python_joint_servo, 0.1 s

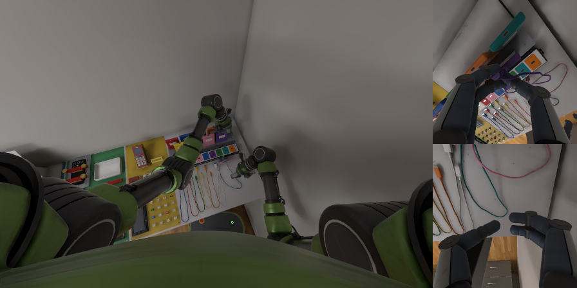R joints -6 -12 107 40 -104 82, 359 -124 104, -1 0 -100, 35 -94 0, 13, tips 0 -16 130, 12 15 131, -12 15 131. L joints -19 26 74 35 -99 83, 595 -4 179, 15 4 -99, -48 -87 -11, 0, tips 0 3 141, 12 -16 149, -12 -3 140. Torso joints 816. Base. Head 3 62. Camera 98 2 953, 47 2 -88, 5 -100 0
right.servo_j([-0.100, -0.205, 1.869, 0.697, -1.810, 1.436])
right.gripper.move(0.013)
right.move_thumb(0.000, -0.016, 0.130)
right.move_index(0.012, 0.015, 0.131)
right.move_middle(-0.012, 0.015, 0.131)
left.servo_j([-0.324, 0.455, 1.284, 0.603, -1.729, 1.445])
left.gripper.move(0.000)
left.move_thumb(0.000, 0.003, 0.141)
left.move_index(0.012, -0.016, 0.149)
left.move_middle(-0.012, -0.003, 0.140)
torso.move(0.816)
base.move(0.000, 0.000, 0.000)
head.move(0.049, 1.080)

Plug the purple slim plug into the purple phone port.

left.servo_j([-0.323, 0.459, 1.303, 0.605, -1.748, 1.459])
left.gripper.move(0.013)
left.move_thumb(0.000, 0.018, 0.144)
left.move_index(0.012, -0.023, 0.147)
left.move_middle(-0.012, -0.019, 0.145)
head.move(0.048, 1.079)
